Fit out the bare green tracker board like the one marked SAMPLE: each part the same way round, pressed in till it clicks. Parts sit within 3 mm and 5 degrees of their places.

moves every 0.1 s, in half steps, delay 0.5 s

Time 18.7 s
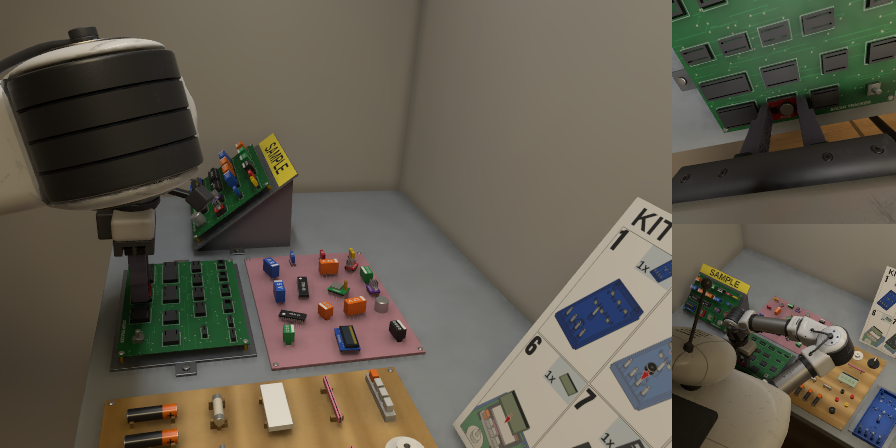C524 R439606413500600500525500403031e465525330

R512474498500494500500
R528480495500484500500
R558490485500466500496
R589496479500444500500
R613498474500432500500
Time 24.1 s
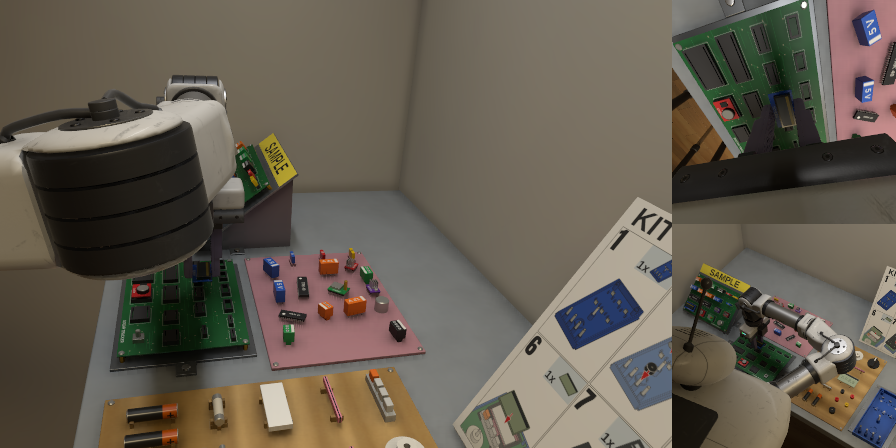C524 R453599419501600500597499523025e468533333

R498510506
hold
hold
hold
hold
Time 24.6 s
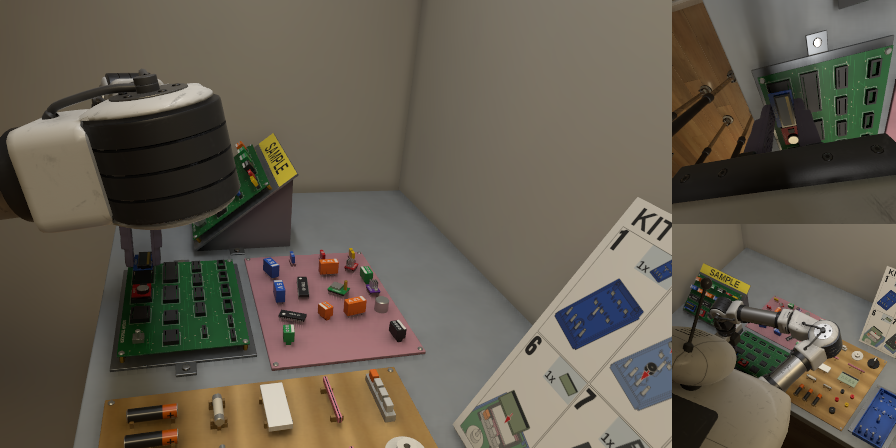C524 R436603427501600500597499525025e469534344

R501512498
R502524496
R501526498
R500528500
hold
hold
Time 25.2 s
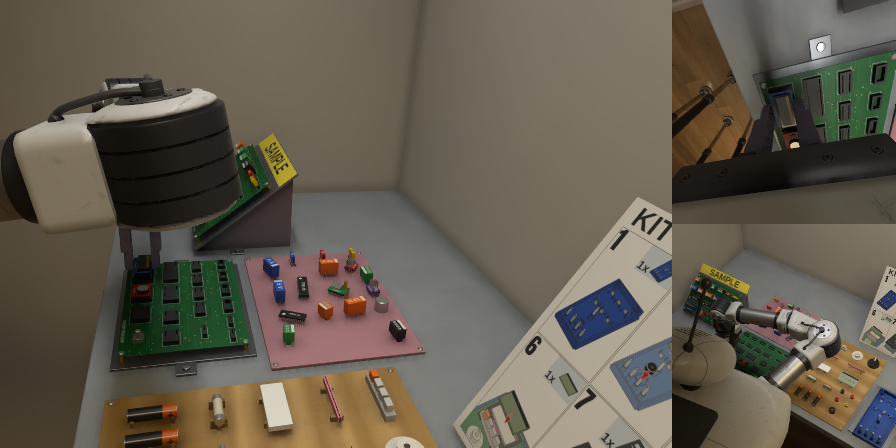C524 R436604427501600500597499525025e469534344

hold
R500514500
R500508500
R500502500
R500498500
R500496500
hold
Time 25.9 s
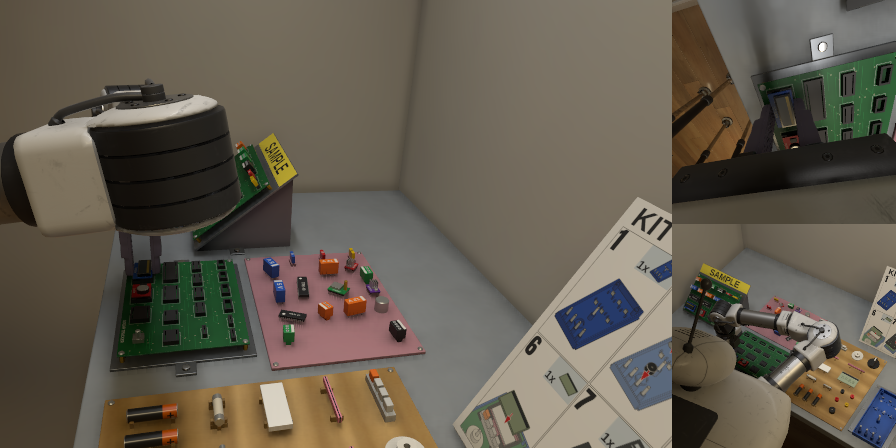C524 R436606427501600500597499525025e470535344

hold
R500496500500500500510
R500496500500500500506
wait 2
R500494500
R502484501
R511478500500498500500
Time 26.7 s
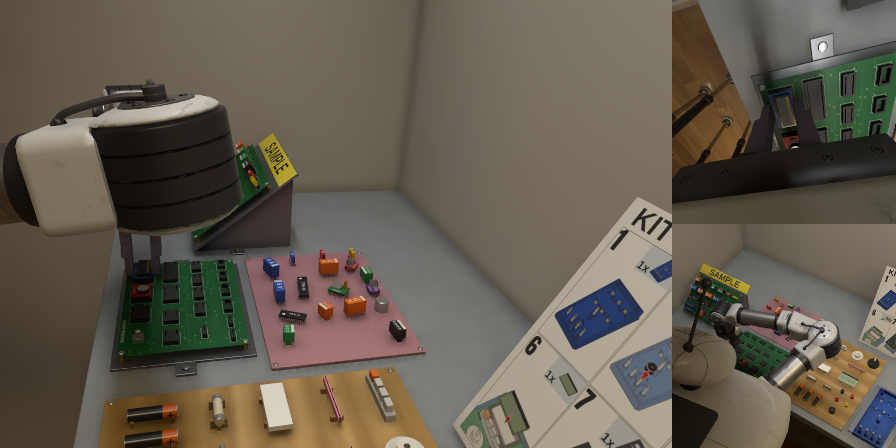C524 R436606427501600500597499525025e470535344

R528480501500492500500
R558486501500480500497
R593492500500468500500
R615498501500462500500
R623500502500460500500
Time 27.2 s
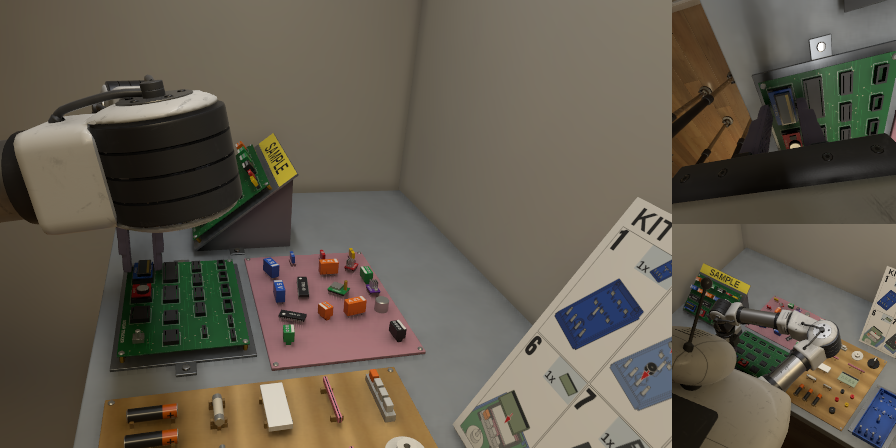C524 R436603427501600500597499525031e469533344

R623500502500458500500
R621500501500458500500
R622502499501458498500
R623502502501458498500
R623502502501458498500
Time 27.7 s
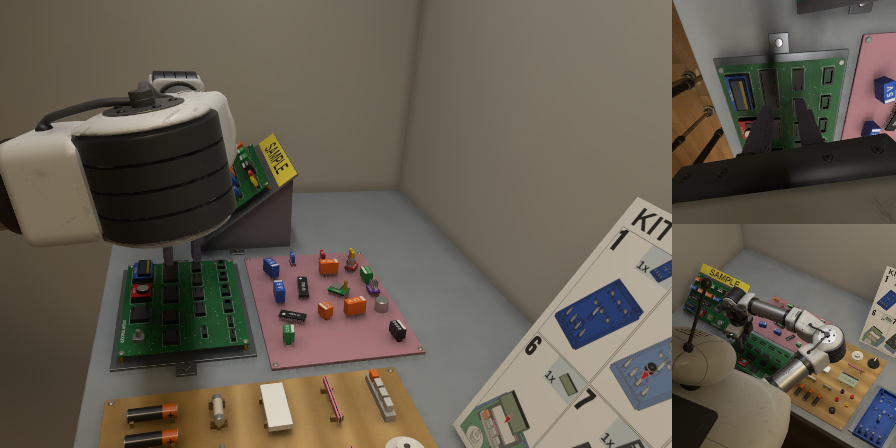C524 R456600427500600500588500547028e469536337

R622502504500458500500
R604506500499464497500
R571510502499474497500
R539512501501486498500
hold
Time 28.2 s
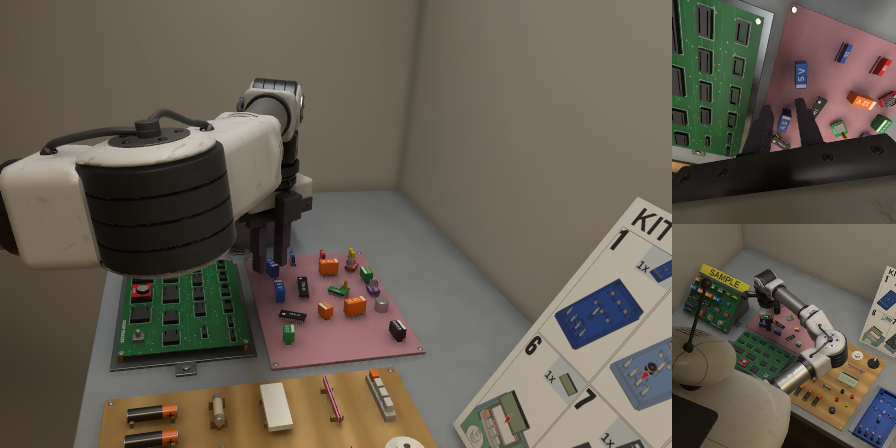C524 R488600427500600501566500575028e470541339

R504502502501498498500
hold
hold
hold
R501510498
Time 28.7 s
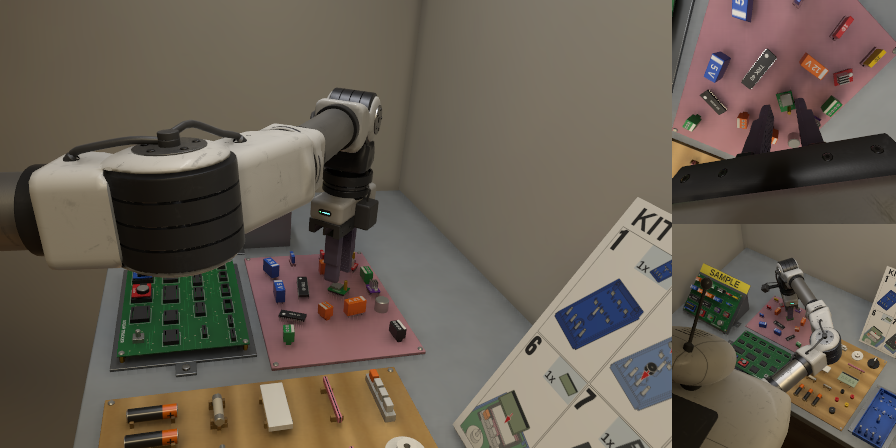C524 R507602427500600500547500588028e471543344

R501520498
R500526500
R500524500
R498518499
R500512500
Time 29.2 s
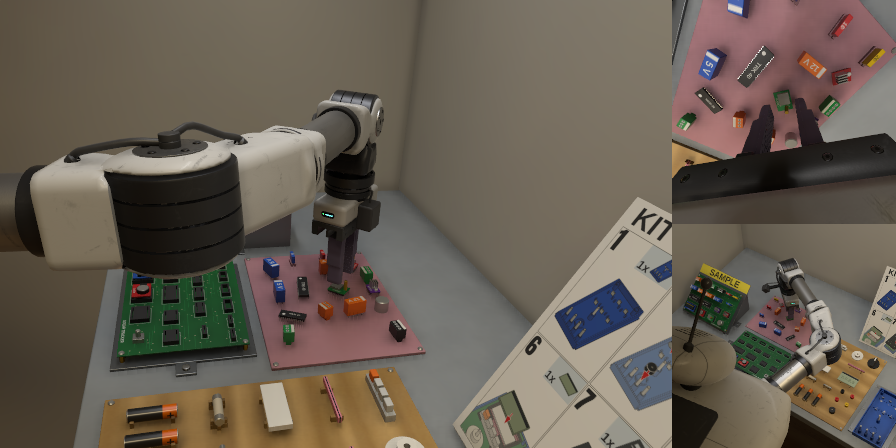C524 R507603427501600500546499589028e471543344

hold
hold
hold
R500500500500500500472
hold
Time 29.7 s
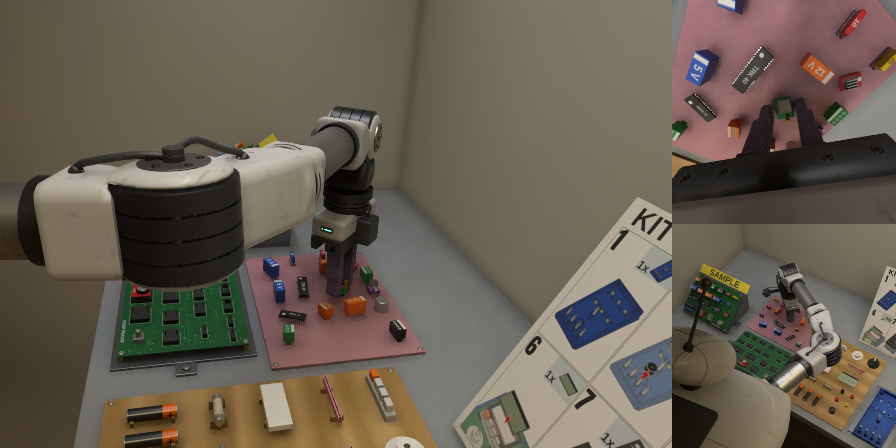C524 R507608427501600500546499589028e471546343

hold
hold
hold
hold
hold
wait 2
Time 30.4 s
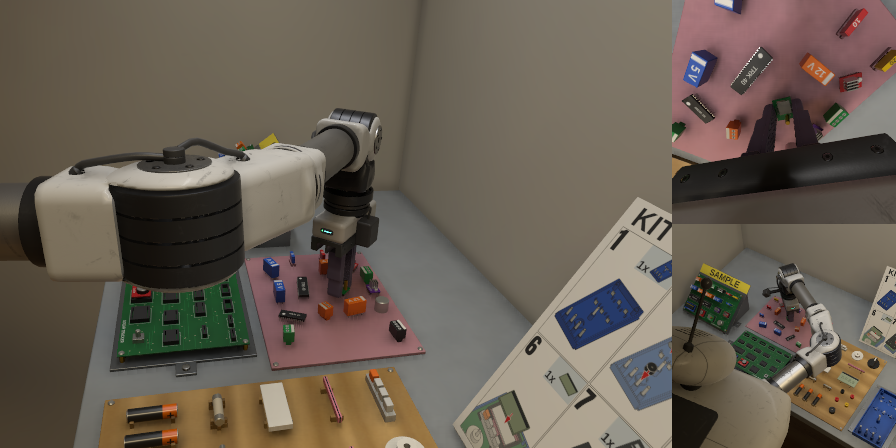C524 R507608427501600500546499589020e471546344

R496494498500502500500
R482472492500508500500
R463450484500514500500
R431452473500524500500e494474452
R405470462500534500500e491480438
R390488456499540502500e490484437
R388496457499542502500e488484441
R386500456499542502500
R386500456499542502500
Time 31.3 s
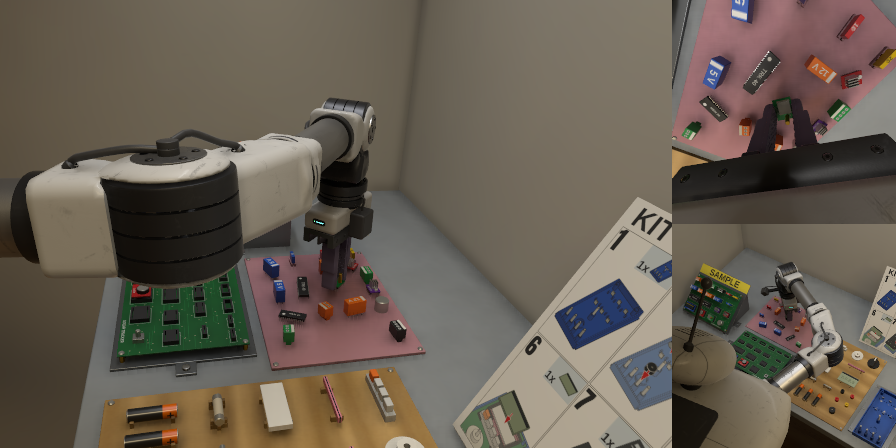C524 R502602425501600501552499585020e470542338

R388500457499542502500
R388500457500542500500
R389502455500542500500
R392506457501540503500
R418512468501530503500
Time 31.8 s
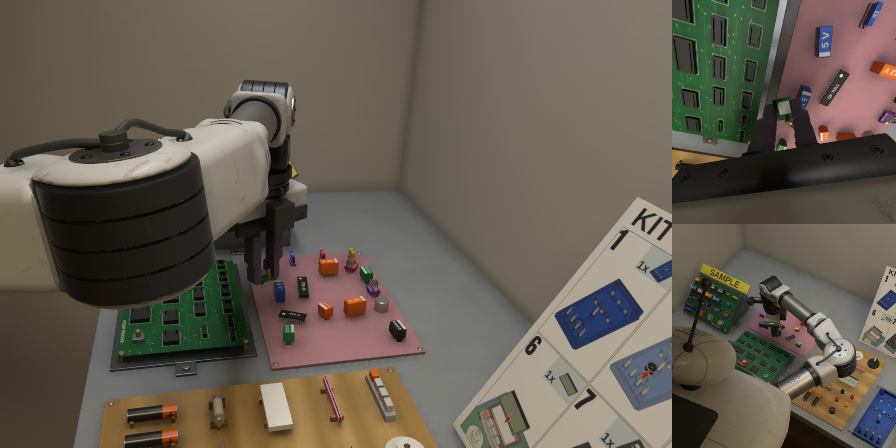C524 R474599414502600500578499562020e467537323

R449516481499520502500
R478518491
R492516492
hold
R501504498
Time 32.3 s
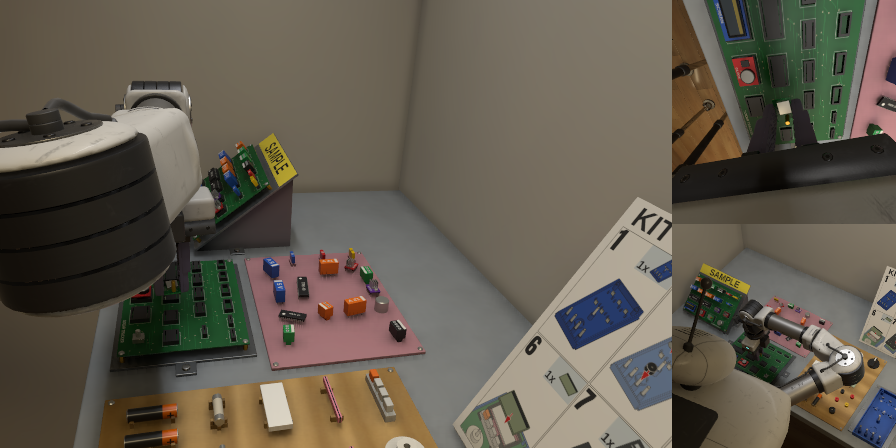C524 R447600403502600500595499531020e463533315

hold
hold
hold
hold
R501500498502500501500
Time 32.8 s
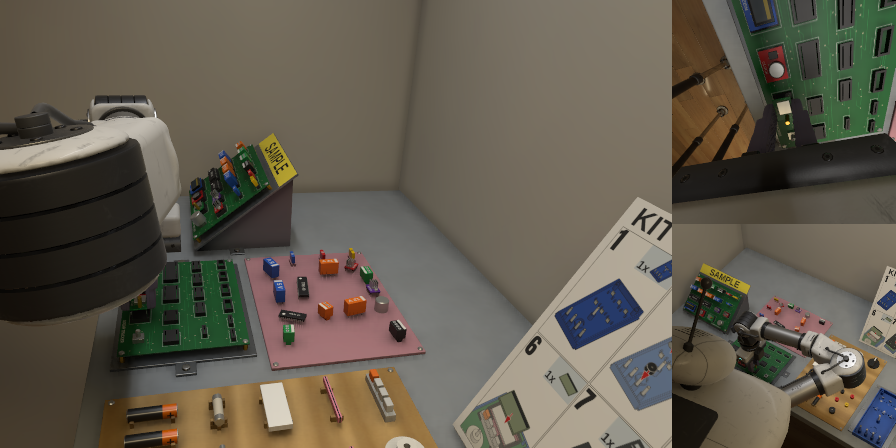C524 R442603401501600500597499525020e463534314

hold
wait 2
R501514503
R501526503
R500526500
R500530500
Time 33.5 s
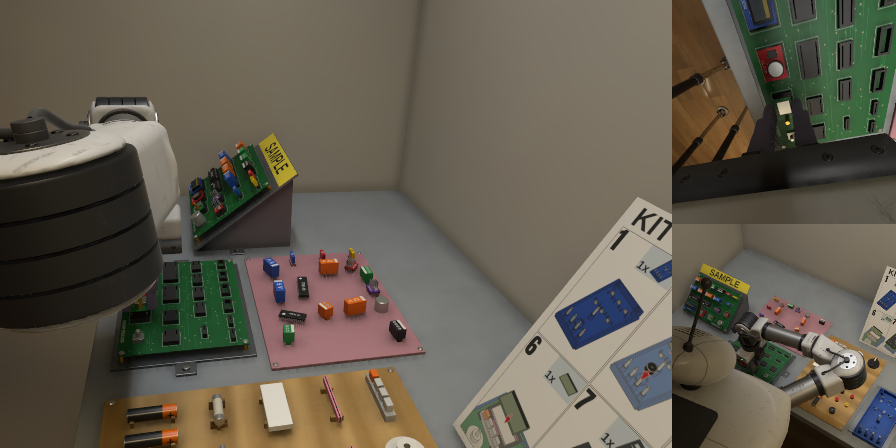C524 R442604401501600500597499525020e463534313

R500530500
R500528500
hold
hold
hold
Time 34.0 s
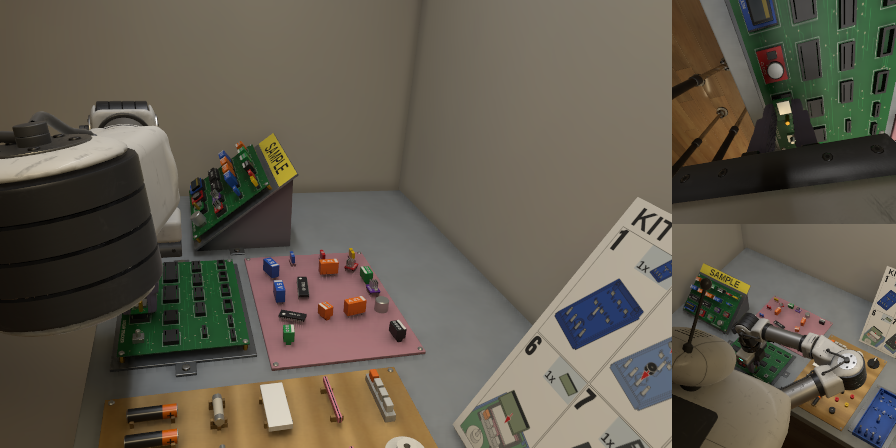C524 R442605401501600501597499525020e463535314

hold
hold
R499512502
R499500502
R500492500
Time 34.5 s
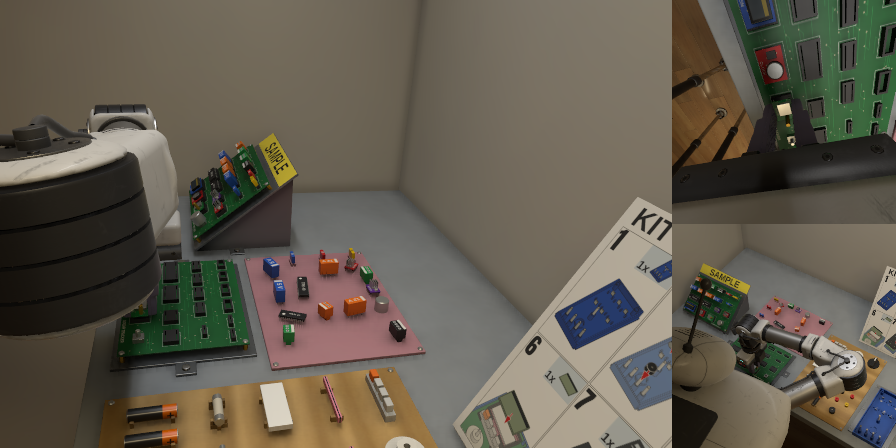C524 R443606401501600501597499525020e463535314

R500484500496500500500
R500486500483500495500
R500494500470500489500
R502504501475500492500
R502502501489500495500
hold
